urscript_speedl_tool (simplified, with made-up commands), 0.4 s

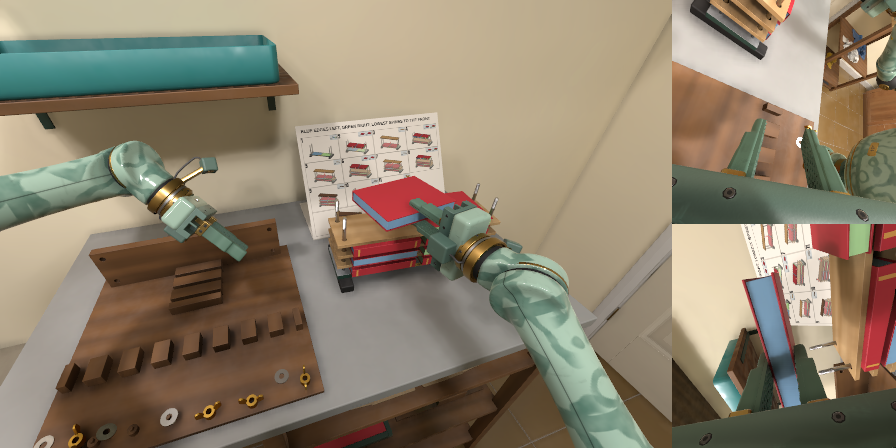R 143 290 419, -46 5 89, 1 100 -5, 22. L -173 345 380, 72 67 -17, 25 -49 -84, 38. Base. Head 18 37. Camera 511, 0 60 80, 100 0 0

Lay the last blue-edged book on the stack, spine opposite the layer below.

right: speedl(in_tool([-0.029, 0.091, 0.061, -0.05, 0.51, 0.03]), a=5)
right: rq_move(254)
left: speedl(in_tool([-0.108, -0.111, -0.119, 0.90, -0.01, 0.75]), a=5)
left: rq_move(167)
set_base([0.000, 0.000, 0.000])
set_head([0.00, 0.00])
